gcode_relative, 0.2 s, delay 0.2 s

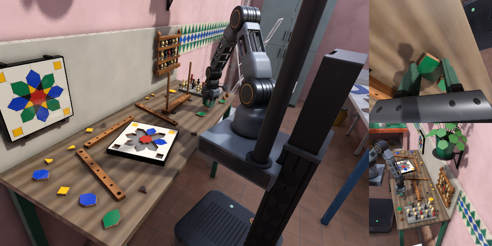R 397 -202 45, 1 -1 -100, -98 18 -1, 42. Base. Camera -200 799 561, 52 -69 -50, -76 -64 10

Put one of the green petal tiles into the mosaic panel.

G91 G1 X-3.7 Y53.4 Z0.8 A0.2 B0.1 C-0.8 S31.7
